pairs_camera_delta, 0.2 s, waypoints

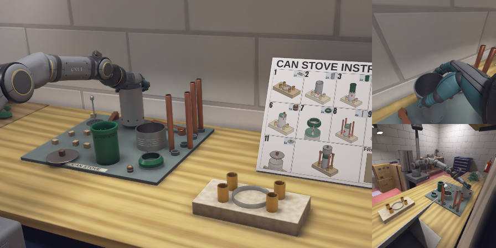R -175 -113 1515, -17 36 92, 96 -15 24, 68, tips 13 -1 105, 18 79 106, 3 79 105. Base. Camera 573, -5 -93 -36

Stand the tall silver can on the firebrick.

position x=-1 y=-26 z=-11 grip=-15 thumb thumb_x=+0 thumb_y=+13 thumb_z=+1 index index_x=+0 index_y=-9 index_z=+1 middle middle_x=+0 middle_y=-6 middle_z=+0 | base forward=+0 left=+0 turn_left=+0.0
